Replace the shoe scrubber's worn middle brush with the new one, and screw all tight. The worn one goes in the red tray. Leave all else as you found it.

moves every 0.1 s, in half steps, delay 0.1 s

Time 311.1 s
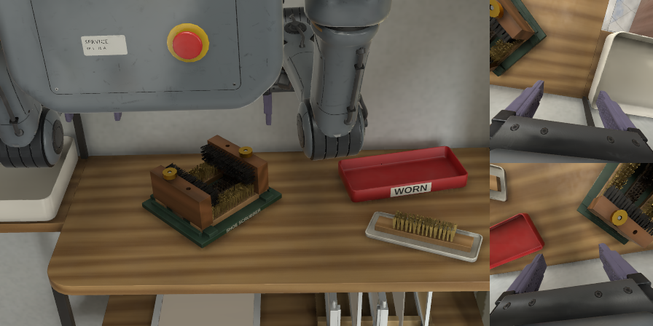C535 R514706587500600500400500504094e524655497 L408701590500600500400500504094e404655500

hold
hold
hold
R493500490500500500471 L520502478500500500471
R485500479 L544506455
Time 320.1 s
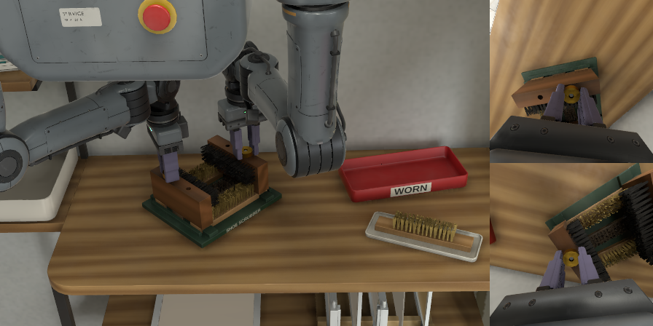C535 R488720578500600500419500442027e516659493 L449720561500600500446500584027e390658493

R498498501500390500500 L501500502500392500500
R498498501500392500500 L501500502500392500500
R498498501500392500500 L501500502500394500500
R498498501500390500500 L501500502500394500500e510502520
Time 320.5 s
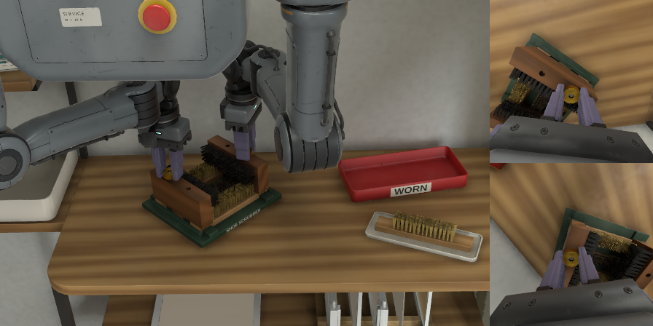C535 R488720578500600500478500403027e515659495 L449720561500600500404500528027e390659495

R498498501500390500500 L499500503500392500500
R498498501500390500500 L499500503500392500500
R498498501500390500500 L499500503500392500500
R498498501500392500500 L499500503500392500500
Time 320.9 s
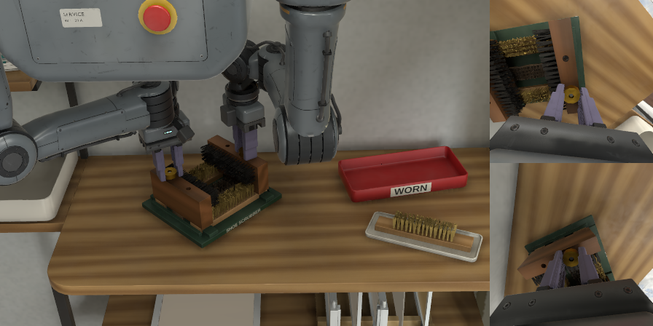C535 R488720578500600500566500425027e514658501 L449720561500600500419500441027e393659499

R498498501500392500500e497498517 L498500501500394500500
R498498501500390500500e497500504 L498500501500394500500e511500512
R500498500500390500500e498500496 L498500501500392500500e504500503
R500498500500390500500e498500496 L498500501500392500500e500500500
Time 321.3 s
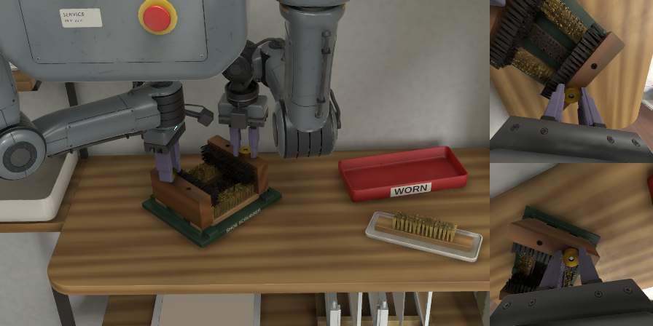C535 R488720578500600500600500498027e514658503 L449720561500600500488500401027e395659502

R500498500500390500500e497500499 L498500501500392500500e498500501
R500498500500398500500e497500499 L498498501500392500500e499500503
R500498500500436500500 L498498501500392500500e498500501
L498498501500400500500e498500501
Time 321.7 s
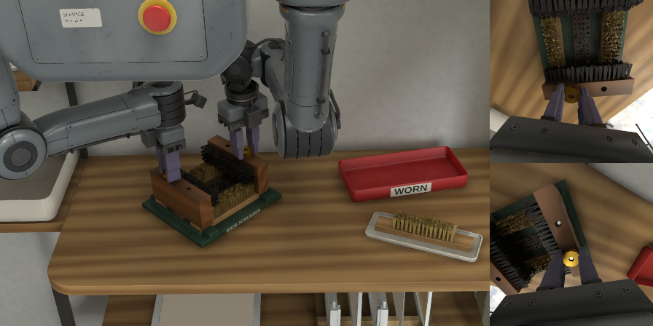C535 R488720578500600500580500559027e514658503 L449720561500600500556500417027e395659502

L498500501500438500500
R500498500500500500500
hold
L498500501500500500500
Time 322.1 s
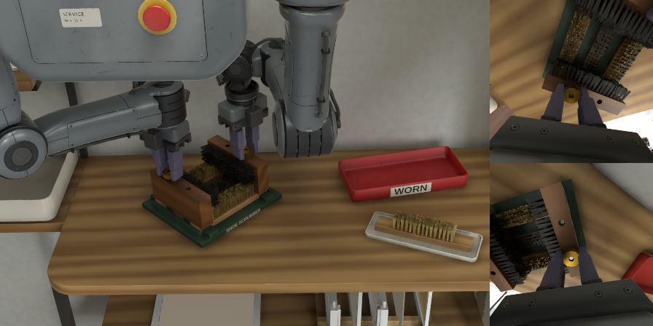C535 R488720578500600500578500563027e514658503 L449720561500600500583500444027e395659503

R500498500500502500512 L498500501500500500512
L498500501500504500500
R500498500500508500500 L498500501500510500500
R500500500500526500500 L500500500500526500500
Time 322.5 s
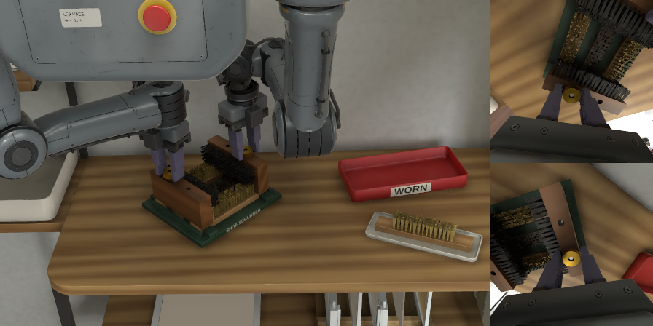C535 R488719579500600500579500562039e514658503 L449720562500600500582500443039e395659503

R499502498500546500500 L502500499500548500500
R499500498500574500500 L502498499500576500500
R500500500500598500500 L500498500500596500500
R500500500500608500500 L497500499500606500500
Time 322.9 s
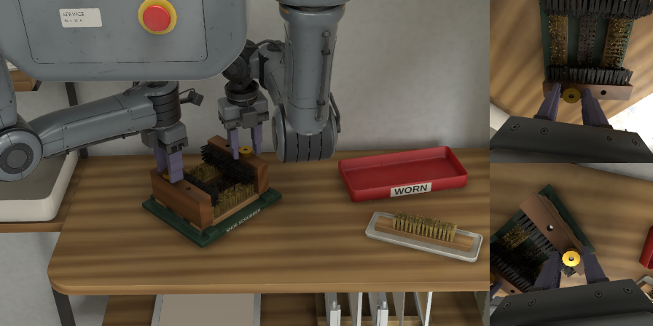C535 R488720578500600500599500511039e514658499 L449719561500600500541500409039e393659500

R500500500500608500500 L499500498499606498500
R500500500500608500500 L500500500499606498500
R500500500502608499500 L501500502500606500500
R500500500502610499500 L501500502500608500500
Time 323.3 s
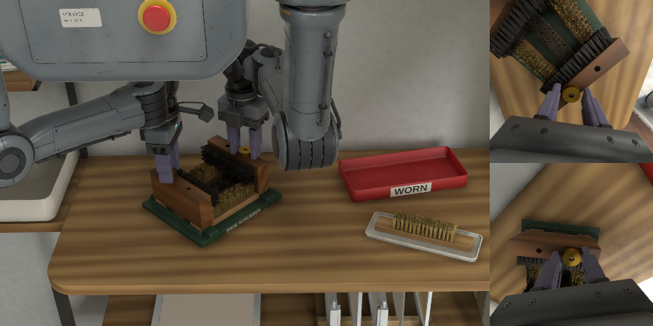C535 R488720578500600500576500435039e515659495 L449719561500600500462500408039e390659496

R500500500500610500500 L500500500499608498500
R500500500500608500500 L499500498499606498500
R500500500499608498500 L500500500502606499500
R500500500500608500500 L500500500502606499500
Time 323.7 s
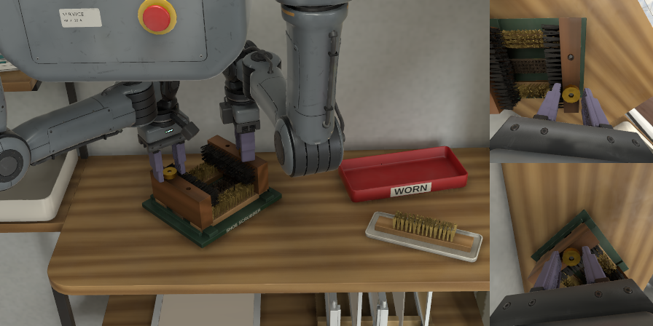C535 R488720578500600500502500400039e515659493 L449719561500600500406500465039e390659494

R500498500500608500500 L500500500500606500500
R500500500500608500500 L500500500498608501500
R501500502499608498500 L500500500500608500500
R501500502499610498500 L500500500499606498500
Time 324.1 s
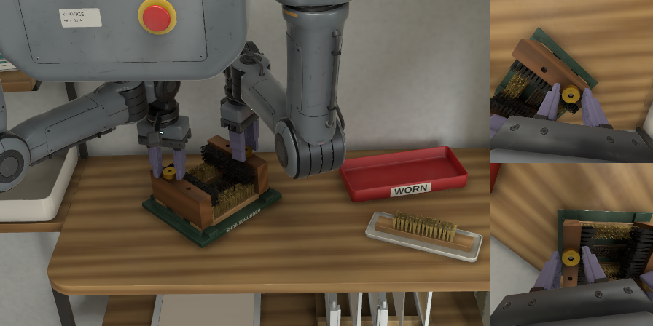C535 R488720578500600500428500430039e516659493 L449720561500600500410500545039e390659493

R500500500500610500500 L500500500499606498500
R500500500502608499500 L502500499500608500500
R500500500500608500500 L500500500500608500500
R500500500500608500500e493498522 L500500500500606500500
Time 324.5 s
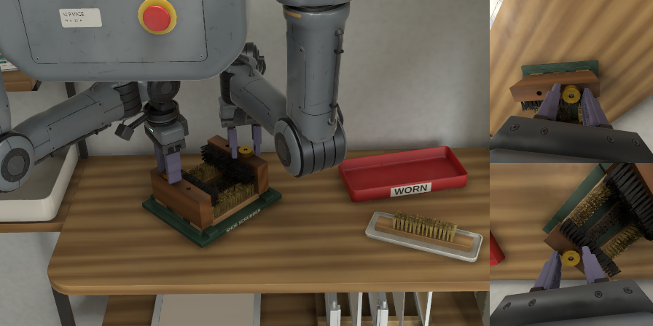C535 R488720578500600500400500496039e516659494 L449720561500600500462500592039e392659492

R500500500500610500500 L501498502500606500500
R500500500499608498500 L499498503500606500500
R500500500499608498500 L500500500500606500500
R500498500500608500500 L501502497500606500500
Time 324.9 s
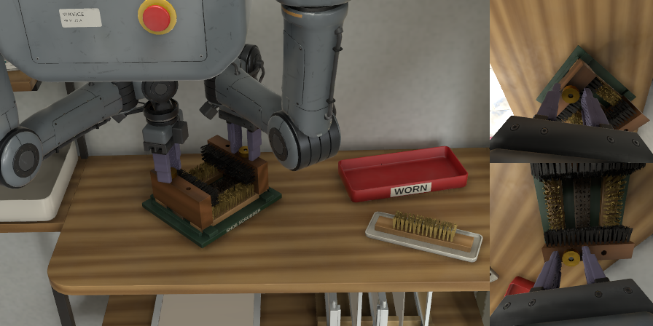C535 R488720578500600500430500571039e514658498 L449719562500600500541500591039e395659495

R499500498500608500500 L500500500500608500500
R500500500500608500500e494498510 L500500500500606500500
R501500502500608500500e499500503 L501500502500606500500e517498511
R502502499500610500500e501500502 L502500499498608501500e509498504
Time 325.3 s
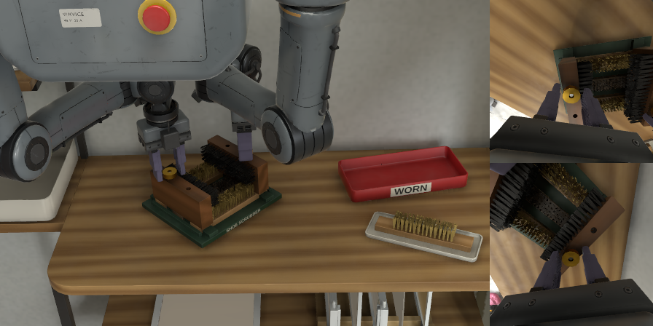C535 R488719579500600500505500600039e511658502 L449719562500600500594500533039e398659498

R500500500500610500500e500498500 L500500500500606500500e504498498
R500500500500608500500e502500499 L499500498499606498500e500498500
R500500500500602500500e501500502 L500500500500608500500e500500500
R500500500500564500500 L500500500500608500500e500500500
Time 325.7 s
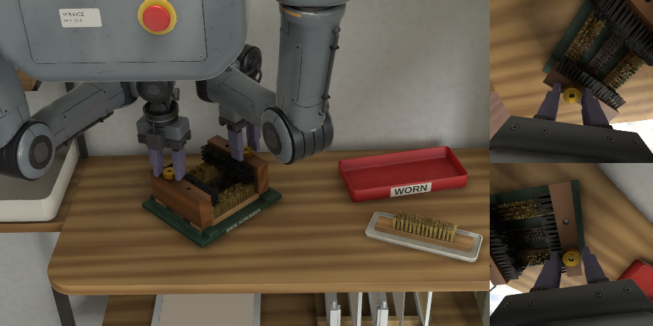C535 R488720578500600500582500557039e511658502 L449720561500600500584500445039e399659499

R500500500500522500500 L498500501500600500500e501500502
L500500500500562500500
R500500500 L502500499500522500500
hold
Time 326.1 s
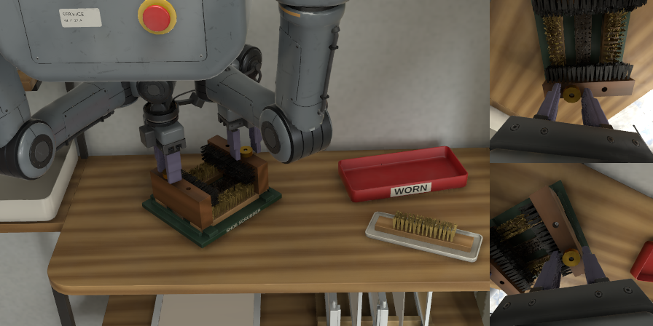C535 R488720578500600500587500549039e511658502 L449720561500600500548500413039e399659499

L500500500
R500500500500500500461 L498500501500500500461
R500500500
L500500500
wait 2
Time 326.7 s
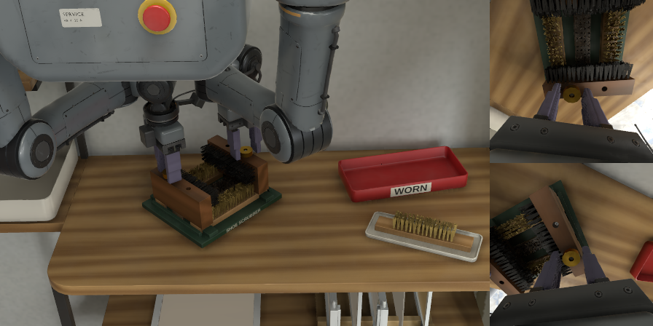C535 R488720578500600500587500549039e511658503 L449720561500600500548500412033e399659499

hold
hold
hold
hold
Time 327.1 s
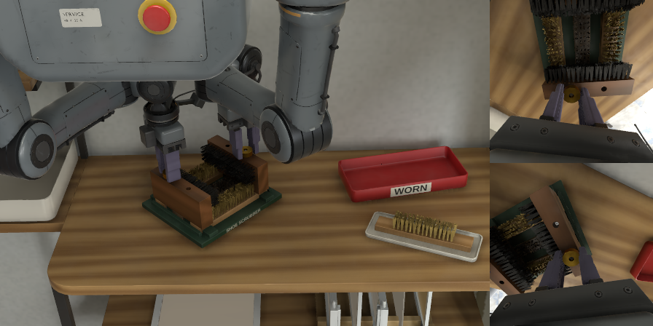C535 R488720578500600500587500549028e511658503 L449720561500600500548500412029e399659499

hold
R500500500500492500500 L500500500500492500500
R500500500500456500500 L500500500500456500500
R500500500500416500500 L500500500500416500500
R500500500500398500500 L500500500500398500500
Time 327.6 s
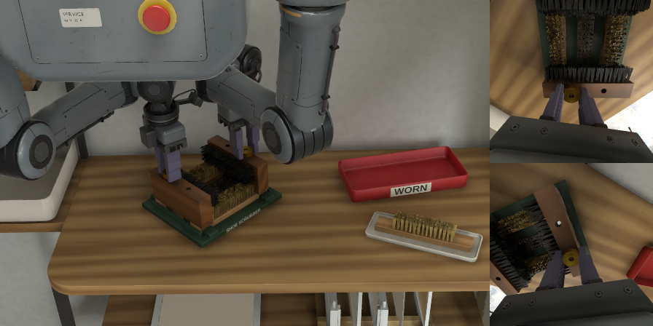C535 R488720578500600500574500568027e512658501 L449720561500600500567500426029e398659497

R500500500500394500500 L500500500500396500500
R500500500500392500500 L500500500500396500500
R500500500500392500500 L500500500500396500500
R500500500500394500500 L500500500500396500500
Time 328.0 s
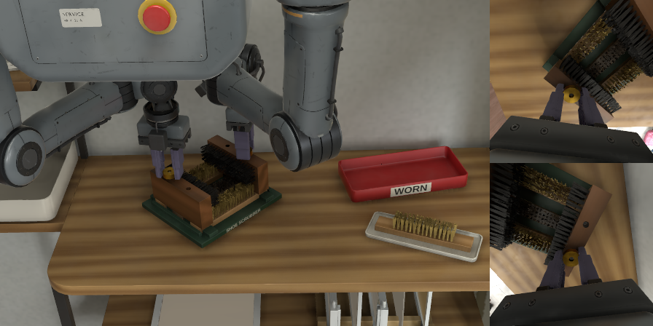C535 R488720578500600500512500599027e514658497 L449720561500600500599500486029e395659495

R501500502500396500500 L500500500500396500500
R501500502500394500500 L500500500500396500500
R501500502500394500500 L500500500498396501500
R501500502500394500500 L500500500498396501500
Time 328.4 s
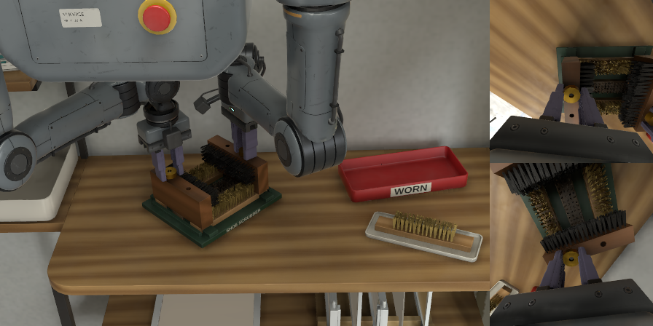C535 R488720578500600500429500571027e516659493 L449719561500600500573500568029e392659492

R501500502500394500500 L500500500498396501500
R499500503500394500500 L498500501498396501500
R499500503500394500500 L498500501498396501500
R499500503500394500500 L498500501498396501500
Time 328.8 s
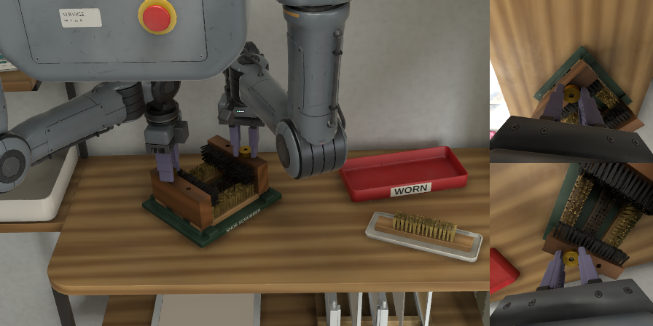C535 R488719578500600500400500498027e516659492 L449719561500600500502500600029e390659492

R499500503500396500500 L500500500498396501500
R499500503500396500500 L500500500498396501500
R499500503500394500500 L500500500500396500500
R499500503500394500500 L500500500500396500500
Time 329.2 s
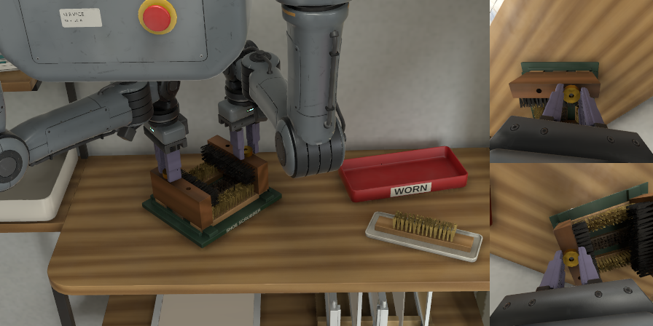C535 R488719578500600500432500427027e515659493 L449719561500600500431500572029e389659494

R498500501500394500500 L500498500500396500500
R498500501500394500500 L500498500500396500500
R498500501500394500500 L500498500500396500500
R498500501500394500500 L500498500500396500500e514500522
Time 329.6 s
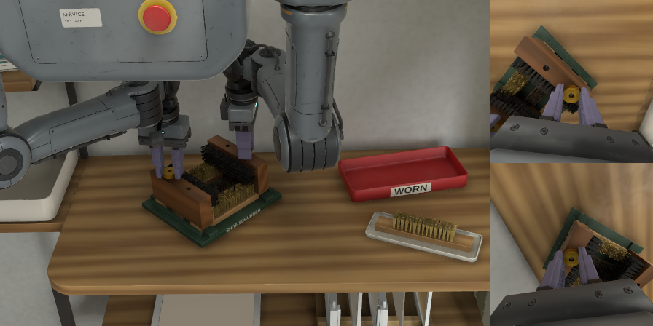C535 R488719578500600500506500400027e514659496 L449719561500600500400500500029e390659497

R498500501500396500500 L500498500500396500500
R498500501500394500500 L500498500500396500500
R497498499500394500500 L500498500500396500500
R497498499500394500500e495498516 L500498500500396500500
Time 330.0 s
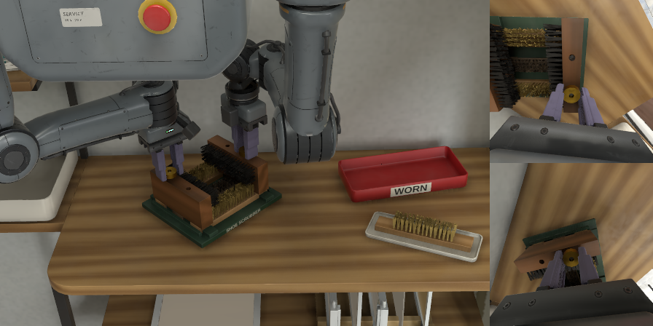C535 R488719578500600500570500428027e514658500 L449719561500600500423500436029e393659500

R497498499500394500500e496500506 L500498500500396500500e505500511
R499498498500396500500e496500500 L500498500500396500500e500500500
R499498498500394500500e497500499 L500498500500396500500e500500500
R499498498500394500500e495500498 L500498500500396500500e498500501
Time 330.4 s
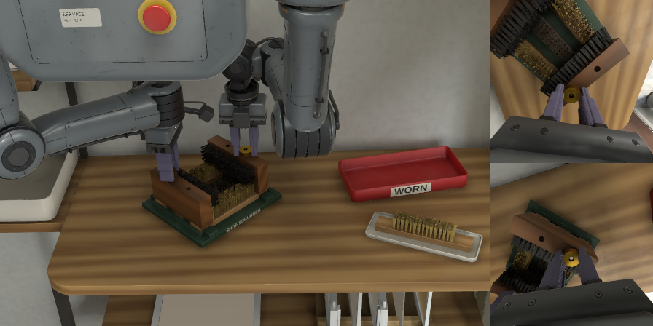C535 R488719579500600500600500510027e514658503 L449719561500600500501500400029e395659502

R499498498500402500500e496500500 L500498500500396500500e499500503
R500498500500440500500 L500498500500394500500e498500501
R500500500500478500500 L500498500500402500500e496500502
L500498500500440500500
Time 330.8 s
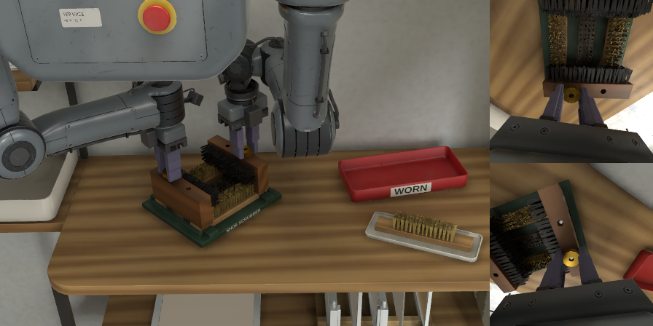C535 R488719578500600500578500563027e514658504 L449719561500600500572500430029e394659502

L500498500500478500500
hold
hold
R500500500500504500516 L500498500500502500510
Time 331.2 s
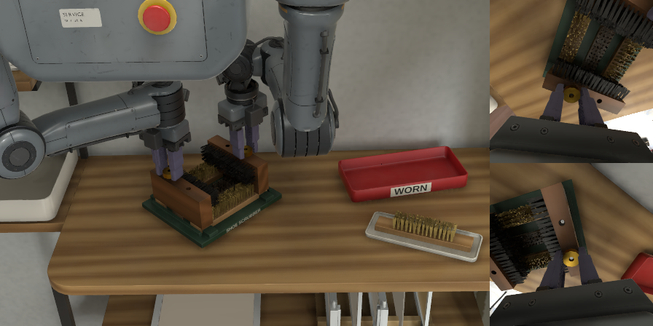C535 R488719578500600500578500563027e514658504 L449719561500600500583500444029e395659503

R500500500500508500500 L500498500500508500500
R500500500500526500500 L500498500500526500500
R500500500500544500500 L500498500500548500500
R499500498500558500500 L498500501500574500500
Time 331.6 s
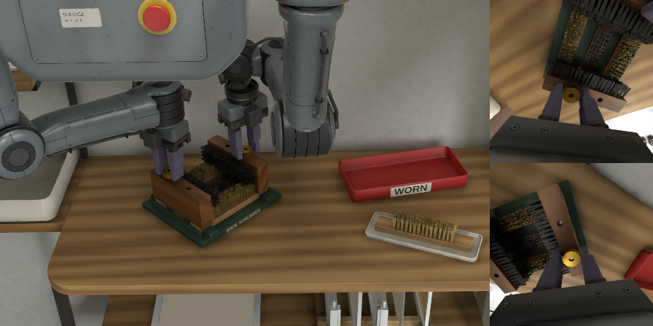C535 R488719579500600500583500556041e513658503 L449719561500600500578500437038e394659502

R499500498500562500500 L498502501500596500500
R500500500500540500500 L500500500500606500500
R501498502500518500500 L500500500500608500500
R501490502500534500500 L500500500500606500500
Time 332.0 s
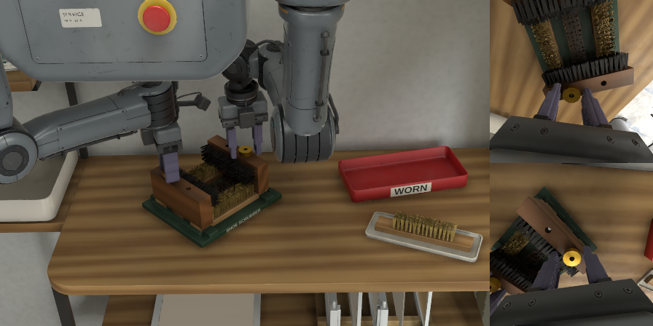C535 R488719578500600500598500519043e513658500 L449719561500600500511500401039e391659498

R500480500500562500500 L499500498499606498500
R500464500500580500500 L499500498499606498500
R504454507500586500500 L500500500500606500500
R518464527499578498500 L499500503500606500500
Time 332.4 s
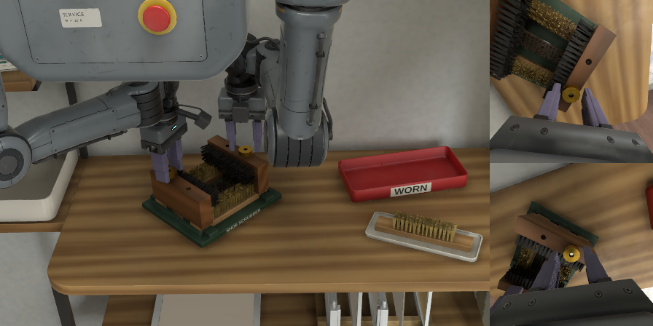C535 R488713579499600500596501470043e508658496 L449719561500600499435500424039e390659495

R531480547499564498500 L499500503499606498500
R535490556502550499500 L503500501501608497500
R531498547502536499500 L502500499502608499500
R517502525500518500500 L499500498500606500500
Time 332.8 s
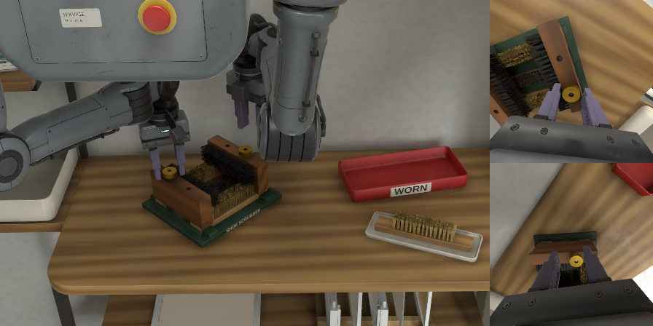C535 R493709587500600500575500434043e508658501 L449719562500600500401500485039e390659493

R505500509 L500500500500606500500
R498500501500500500500 L500500500500608500500
L500500500500606500500
L500500500500606500500
